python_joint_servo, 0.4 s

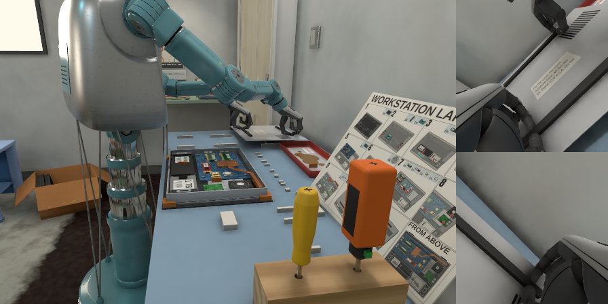R joints 49 15 -43 55 7 -64 56, 631 -245 23, -1 -4 -100, 91 -42 1, 2, tips 18 34 106, 18 57 108, 6 45 63. L joints 40 1 -47 67 16 -57 20, 545 -14 16, -1 -3 -100, -91 42 0, 1, tips 18 -34 107, 19 -56 108, 6 -45 63. Torso joints 380. Base. Camera -298 -1131 348, 54 79 -30, 83 -56 0
right.servo_j([0.859, 0.266, -0.757, 0.967, 0.115, -1.120, 0.977])
right.gripper.move(0.002)
right.move_thumb(0.018, 0.034, 0.106)
right.move_index(0.018, 0.057, 0.108)
right.move_middle(0.006, 0.045, 0.063)
left.servo_j([0.706, 0.022, -0.814, 1.171, 0.287, -0.988, 0.345])
left.gripper.move(0.001)
left.move_thumb(0.018, -0.034, 0.107)
left.move_index(0.019, -0.056, 0.108)
left.move_middle(0.006, -0.045, 0.063)
torso.move(0.380)
base.move(0.000, 0.000, 0.000)

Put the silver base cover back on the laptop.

right.servo_j([0.805, 0.323, -0.742, 1.199, 0.115, -1.270, 0.996])
right.gripper.move(0.000)
right.move_thumb(0.020, 0.049, 0.098)
right.move_index(0.022, 0.043, 0.099)
left.servo_j([0.661, 0.086, -0.804, 1.381, 0.281, -1.119, 0.376])
left.gripper.move(0.000)
left.move_thumb(0.020, -0.050, 0.098)
left.move_index(0.022, -0.043, 0.099)
